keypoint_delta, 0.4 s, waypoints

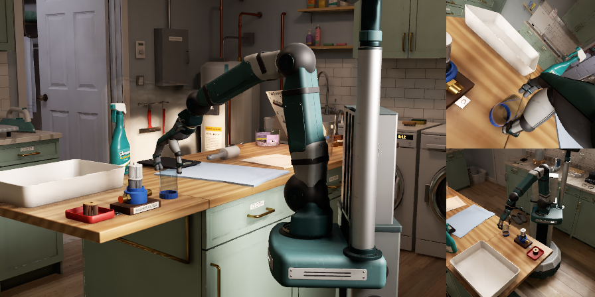R -170 332 1806, 0 100 0, -78 0 63, 75, tips 15 3 125, 21 92 126, 4 92 126. Base. Camera 425, 0 15 99, 100 0 0

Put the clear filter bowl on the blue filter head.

R500522501496499501503499496t500499500i500500499m500500499 B500500500
